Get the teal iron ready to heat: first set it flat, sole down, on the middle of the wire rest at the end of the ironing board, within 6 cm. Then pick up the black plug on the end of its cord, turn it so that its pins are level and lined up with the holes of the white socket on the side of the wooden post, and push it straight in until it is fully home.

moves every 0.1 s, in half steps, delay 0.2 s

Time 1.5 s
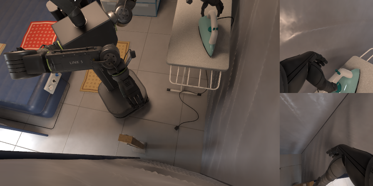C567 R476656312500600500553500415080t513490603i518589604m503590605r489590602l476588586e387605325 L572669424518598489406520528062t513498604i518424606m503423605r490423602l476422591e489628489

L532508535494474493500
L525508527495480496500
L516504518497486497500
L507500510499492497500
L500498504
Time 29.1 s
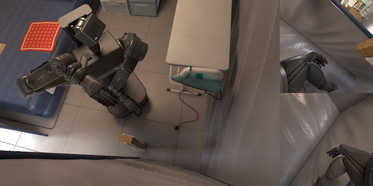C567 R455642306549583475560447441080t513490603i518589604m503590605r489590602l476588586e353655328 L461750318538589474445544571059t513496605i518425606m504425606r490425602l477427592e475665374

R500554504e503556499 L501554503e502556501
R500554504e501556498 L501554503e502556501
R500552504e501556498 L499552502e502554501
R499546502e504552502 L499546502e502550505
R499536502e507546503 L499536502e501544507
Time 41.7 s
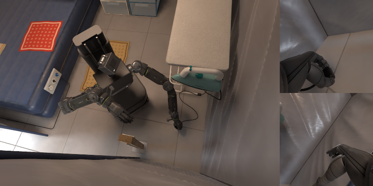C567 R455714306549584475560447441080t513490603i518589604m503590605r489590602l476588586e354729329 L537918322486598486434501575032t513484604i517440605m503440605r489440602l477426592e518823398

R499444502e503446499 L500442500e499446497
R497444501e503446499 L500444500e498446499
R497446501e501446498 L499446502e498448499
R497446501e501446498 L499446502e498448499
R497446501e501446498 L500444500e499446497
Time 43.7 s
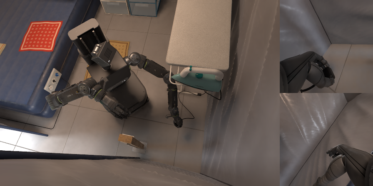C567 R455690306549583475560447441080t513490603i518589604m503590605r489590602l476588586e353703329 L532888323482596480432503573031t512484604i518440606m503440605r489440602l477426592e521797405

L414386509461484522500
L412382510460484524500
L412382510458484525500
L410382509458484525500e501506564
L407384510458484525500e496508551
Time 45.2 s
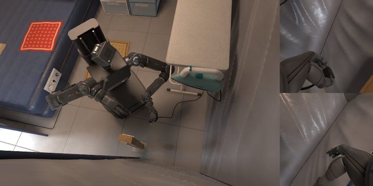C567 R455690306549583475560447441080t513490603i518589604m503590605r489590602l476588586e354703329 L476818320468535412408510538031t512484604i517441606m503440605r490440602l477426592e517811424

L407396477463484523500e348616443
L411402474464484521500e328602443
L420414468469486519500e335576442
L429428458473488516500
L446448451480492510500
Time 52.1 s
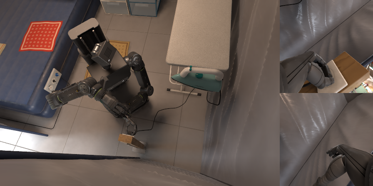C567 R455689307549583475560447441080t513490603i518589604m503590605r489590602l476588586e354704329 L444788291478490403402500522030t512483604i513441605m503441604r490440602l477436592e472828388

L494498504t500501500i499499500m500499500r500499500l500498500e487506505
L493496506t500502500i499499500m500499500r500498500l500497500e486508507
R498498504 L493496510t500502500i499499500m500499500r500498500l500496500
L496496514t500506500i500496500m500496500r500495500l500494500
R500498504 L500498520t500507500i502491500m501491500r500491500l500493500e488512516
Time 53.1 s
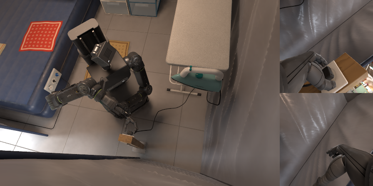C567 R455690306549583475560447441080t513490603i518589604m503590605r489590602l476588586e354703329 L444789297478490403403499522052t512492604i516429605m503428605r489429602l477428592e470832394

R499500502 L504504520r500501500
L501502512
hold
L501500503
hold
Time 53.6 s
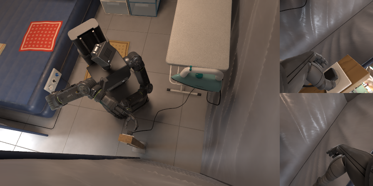C567 R455690306549583475560447441080t513490603i518589604m503590605r489590602l476588586e354704329 L445790301478490403403499522049t512491604i517430605m503431605r489430602l477429592e471834397

hold
Lt500495500i500505500m500505500r500505500l500503500
hold
Lt500495500i500505500m500505500r500505500l500503500
Lt500496500i500505500m500504500r500505500l500503500
Lt500496500i500505500m500504500r500505500
Lt500496500i500505500m500504500r500505500l500503500
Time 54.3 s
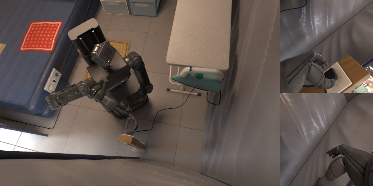C567 R455690306549583475560447441080t513490603i518589604m503590605r489590602l476588586e354704329 L445790301478490403403499522038t512486604i517436605m503436605r489435602l477432592e471834397

Lt500496500i500505500m500504500r500505500l500503500
Lt500496500i500505500m500504500r500505500l500503500
Lt500496500i500505500m500504500r500505500l500503500
Lt500496500i500505500m500504500r500505500l500503500
Lt500496500i500505500m500504500r500505500l500503500
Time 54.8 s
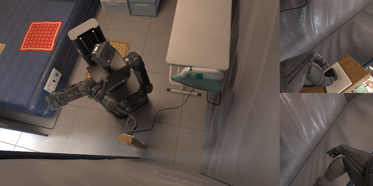C567 R455690306549583475560447441080t513490603i518589604m503590605r489590602l476588586e354704329 L445790301478490403403499522025t512480604i517444605m503442605r489443602l477437592e471834397

Lt500496500i500505500m500504500r500505500l500504500
Lt500496500i500505500m500504500r500505500l500505500
Lt500496500i500505500m500504500r500505500l500505500
Lt500495500i500505500m500504500r500505500l500506500
Lt500495500i500506500m500504500r500506500l500506499
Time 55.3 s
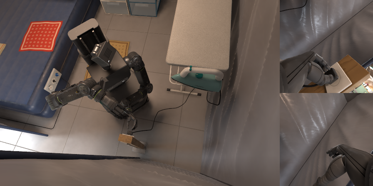C567 R455690306549583475560447441080t513490603i518589604m503590605r489590602l476588586e354704329 L445790301478490403403499522014t513475604i517450605m503448605r489450602l477442592e471834397

Lt500495500m500504500l500506499
Lt500495500m500505500l500506500
Lt500495500m500505500
Lt500495500m500504500l501505500
L500498500t501490496i500507498m500502499
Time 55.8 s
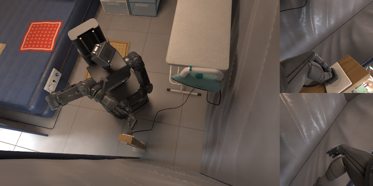C567 R455690306549583475560447441080t513490603i518589604m503590605r489590602l476588586e354704329 L445790301478490403403499522000t513468605i517457606m503455605r489458602l476452592e471834397

L498498495t503476489i499514494m500506497
L496498489t503474487i499515493
L495498487t503482492i499512495m501504498
L496498485t502493497i500507498m501501500
L496498485t501501500i500502499m501500500
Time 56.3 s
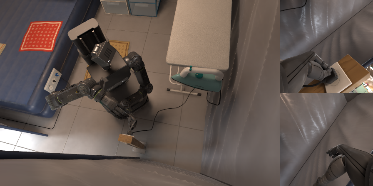C567 R455690306549583475560447441080t513490603i518589604m503590605r489590602l476588586e354704329 L445790300478490403402499522000t511460603i517457606m503458605r489458602l477456592e471833396

L497498483t500503500i498500500
L495498482t500499499i499502499m499500500
L492500479t500498499m499499501
R500500500 L492500474t501491496i499505498m500501500
L492500474t504476487i498513494m501505498
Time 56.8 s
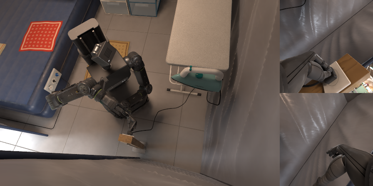C567 R455689307549583475560447441080t513490603i518589604m503590605r489590602l476588586e354704329 L445789298478490403402499522000t511464603i519459605m503459603r490459602l477456592e470833395

Lt507464476i497520489m501508496
Lt507465476i497521488
L490502484i498522487m501509495
Lt507468477i497521488
hold
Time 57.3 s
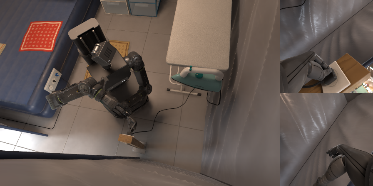C567 R455689307549583475560447441080t513490603i518589604m503590605r489590602l476588586e354704329 L445789296479490403402499522000t512458602i518460605m504460603r490459602l477456592e469832394

Lm502509496
Lt507477482m502506497
Lt504488493i498515491m501502499
L490500489t503493496i499512492m500500499r499496501l499498501
L491500500t501511506i502497498m499489503r499488502l497490502e505498498
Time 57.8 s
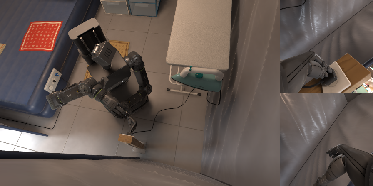C567 R456690307549584475561447441080t513490603i518589604m503590605r489590602l476588586e354704329 L445789296479490403402499521000t512447596i518461604m503464602r490460601l477456592e469832394

L493502510t499536510i504477500m498476504r499475502l499478501e509500504
R496498500 L499502517t499545511i504470501m499468505r498474502l501476499
L504500520t498543509i503472501m499476503r499478501
L505498518t499526501i500485500m501484500r501486499l502491499
L504498515t501509498i498494500r501495499
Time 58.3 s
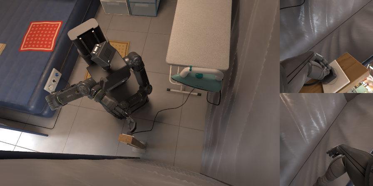C567 R455690306549583475560447441080t513490603i518589604m503590605r489590602l476588586e353704329 L444790297478490403403499522027t511477607i521438604m502439606r488436603l476433593e470833395

Lm501496500
L502498505t501500499i498500501
L499498502m501500500
L499496502
Lt501500499m500501500
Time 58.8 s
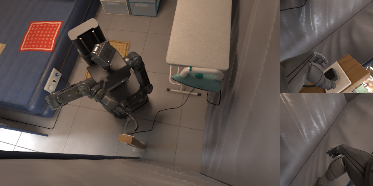C567 R455689306549583475560447441080t513490603i518589604m503590605r489590602l476588586e354703329 L445789299478490403402499522051t511492606i519429604m503429605r489429602l477428592e471833396

L501496503i499501501
Lt501500499
L500496504
hold
hold
L501496498
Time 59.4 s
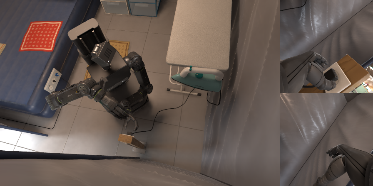C567 R455689306549583475560447441080t513490603i518589604m503590605r489590602l476588586e354704329 L445789300478490403403499522050t512492604i518430606m503430605r489429602l477428592e471833396

L501496494
L499496488
L496498485
L494498480
L495498478
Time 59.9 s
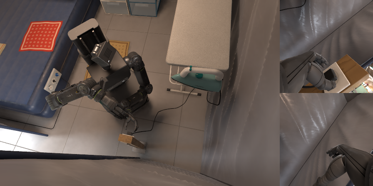C567 R455689306549583475560447441080t513490603i518589604m503590605r489590602l476588586e354704329 L445788298478490403403499522050t512492604i518430606m503430605r489429602l477428592e470833395

L494496480
L496496485
L498498490
L499498493
hold
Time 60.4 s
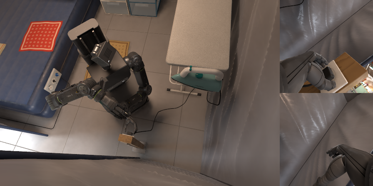C567 R455689306549583475560447441080t513490603i518589604m503590605r489590602l476588586e354704329 L443788294478490403403499522050t512492604i518430606m503430605r489429602l477428592e469831392

L500498500
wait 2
Lt500495500i500504500m500505500r500505500l500503500
hold
Lt500495500i500505500m500505500r500505500l500503499
Lt500496500i500505500m500505500r500505500l500502499
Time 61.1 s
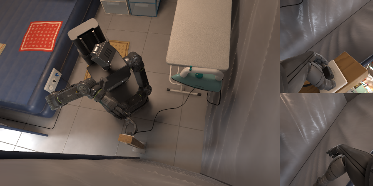C567 R455690306549583475560447441080t513490603i518589604m503590605r489590602l476588586e354704329 L443788293478490403403499522043t512488604i518433606m503433605r489432602l477430592e468831392

Lt500496500i500506500m500501500r500505500l500503500
Lt500496500i500501500r501500500l500505500
Lt500496500m500499500r500499500l500505500
Lt500496500r500499500l500504500
R501498503 Lt500496500l500505500
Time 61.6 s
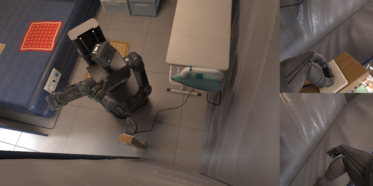C567 R455690306549583475560447441080t513490603i518589604m503590605r489590602l476588586e354704329 L444788293478490403402499522036t512483604i518436606m503435605r490435602l477435592e469831392

Lt500501500i500502500m500501500l500502500
Lt501491498i500508499m500504499r500501500
Lt502480494i499514497m500507498r500503500
Lt503471490i499518496m500509498r500504499
Lr501505499
Lt503472490i500518496m501509498l500501500
hold
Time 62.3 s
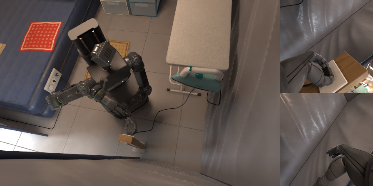C567 R455689306549583475560447441080t513490603i518589604m503590605r489590602l476588586e354703329 L443788293478490403403499522031t513479604i518437606m504436605r490435602l477440592e468831392

hold
L500498504
L501498507
L502498510
hold
L502498510
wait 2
L500498504t501484496i499510498m500505499r500502500
L499498502t500498500i500501500m500501500r500501500
Lt500501500i500499500m500499500r500499500l500499500
Lt500501500i500499500m500498500r500498500l500498500
R499500502 Lt500501500i500498500m500498500r500498500l500497500
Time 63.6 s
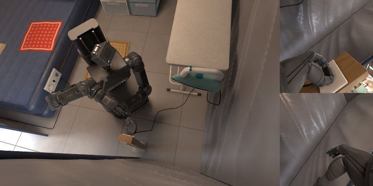C567 R455689306549583475560447441080t513490603i518589604m503590605r489590602l476588586e354703329 L443788294478490403403499522035t513481605i518435606m504434606r490434602l477440592e468831392

L500498504t500502500i500498500m500498500r500497500l500496500
L504498515t500510500i500493500m500493500r500492500l500490500e510502507
L508498530t500513500i500491500m500491500r500490500l500488500e517506516
L510500549i499495499m500494499r500494500e519512531
L510500564m500499499r500499500
L507500580i500501500m500502500r500503500e497528565
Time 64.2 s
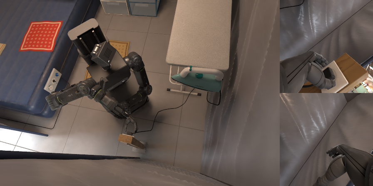C567 R455690306549583475560447441080t513490603i518589604m503590605r489590602l476588586e354704329 L444788297478490403403499522053t512491605i518426606m504426606r490425602l477427592e469832393

L505500590e487532576
L501500589
L500498581
L498498567e486518560
L498498556e474518556
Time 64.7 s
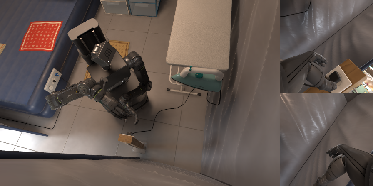C567 R455690306549583475560447441080t513490603i518589604m503590605r489590602l476588586e354704329 L445788314478491403403499522056t512495605i518427606m504427605r490427602l477425592e470838408

L498500537e476512542
L500500520
hold
hold
hold
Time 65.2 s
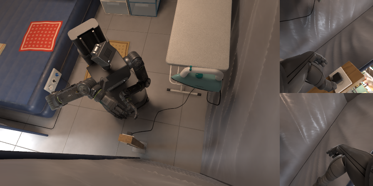C567 R455690306549583475560447441080t513490603i518589604m503590605r489590602l476588586e354704329 L445788322478490403403499522056t512495605i518427606m504427606r490427602l477425592e466840416

hold
hold
hold
hold
hold
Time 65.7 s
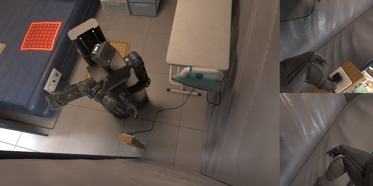C567 R455690306549583475560447441080t513490603i518589604m503590605r489590602l476588586e354704329 L445788322478490403403499522056t512495605i518427606m504427606r490427602l477425592e466840416

hold
hold
hold
hold
hold
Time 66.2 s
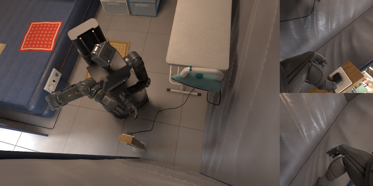C567 R455690306549583475560447441080t513490603i518589604m503590605r489590602l476588586e354704329 L445788322478490403403499522056t512495605i518427606m504427606r490427602l477425592e466840416

done
